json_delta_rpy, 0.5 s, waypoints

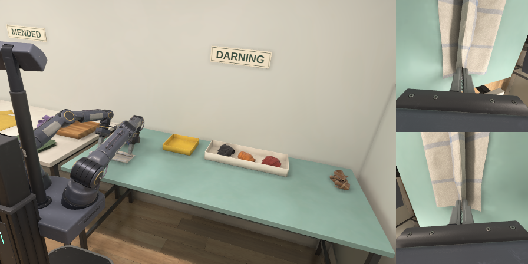R 580 -110 33, -47 1 -88, 88 1 -47, 2. L 584 127 33, -47 -1 -88, -88 0 47, 2. Base. Camera -740 -907 861, 89 23 -40, 28 -96 8

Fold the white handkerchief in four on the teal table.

{"right": {"position": {"x": 2.2, "y": -0.7, "z": -6.4}, "rotation": {"roll": -0.2, "pitch": 0.2, "yaw": 0.0}, "grip": 0.04}, "left": {"position": {"x": 3.2, "y": -0.2, "z": -6.9}, "rotation": {"roll": 0.0, "pitch": 0.1, "yaw": 0.0}, "grip": 0.03}}
